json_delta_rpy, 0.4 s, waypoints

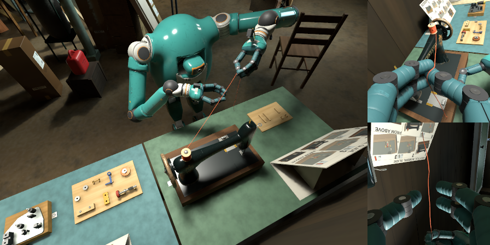R 442 -5 268, 59 80 -8, -81 59 1, 18, tips 0 -18 145, 12 17 147, -12 17 147. L 477 35 405, 46 -78 -43, -88 -35 -31, 0, tips 0 4 144, 12 -2 146, -12 -3 146. Base. Camera 908 -378 867, -56 21 -80, 43 90 -6

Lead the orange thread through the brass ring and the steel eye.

{"right": {"position": {"x": 2.6, "y": 2.4, "z": -2.9}, "grip": 0.13, "thumb": {"thumb_x": 0.0, "thumb_y": 0.0, "thumb_z": 0.1}, "index": {"index_x": 0.0, "index_y": -2.0, "index_z": 0.0}, "middle": {"middle_x": 0.0, "middle_y": -2.0, "middle_z": 0.0}}, "left": {"position": {"x": 0.0, "y": 0.2, "z": -0.3}, "thumb": {"thumb_x": 0.0, "thumb_y": -6.4, "thumb_z": -3.1}, "index": {"index_x": 0.0, "index_y": 5.3, "index_z": -2.4}, "middle": {"middle_x": 0.0, "middle_y": 4.8, "middle_z": -2.3}}, "base": {"forward": 0.0, "left": 0.3, "turn_left": 0.0}}
